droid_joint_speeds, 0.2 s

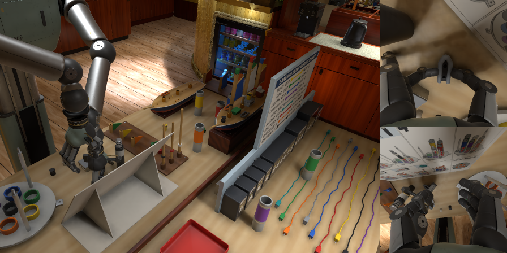R joints 107 26 -127 90 -61 15 -105, 577 -190 1055, 0 0 -100, -20 -98 0, 64, tips 0 -41 145, 23 40 146, 0 40 146, -23 40 147. L joints 71 -15 -124 49 -59 3 -82, 498 -72 822, -1 4 -100, 46 -88 -4, 20, tips 0 22 128, 23 -94 136, 0 -16 129, -23 -93 137. Torso joints 895. Base. Camera 1211 -658 1726, -38 72 -57, 86 51 7

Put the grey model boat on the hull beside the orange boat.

[0.00, 0.00, 0.00, -0.01, 0.00, 0.00, 0.00, 0.49, 0.000, 0.000, 0.000, 0.000, 0.000, 0.000, 0.000, 0.000, 0.000, 0.000, 0.000, 0.000, 0.00, 0.00, 0.00, -0.01, 0.00, 0.01, -0.01, 0.96, 0.000, 0.000, 0.000, 0.000, 0.007, 0.004, 0.000, 0.000, 0.000, 0.000, 0.013, 0.005, 0.000, 0.000, 0.000, 0.00]
